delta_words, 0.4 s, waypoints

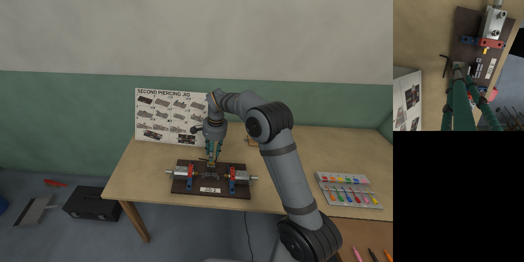R 74 622 539, -1 100 0, 72 0 -70, 38. Base. Camera 717, 0 66 75, 100 0 0

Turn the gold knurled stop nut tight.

R up 23 cw 21 open 57 B500500500
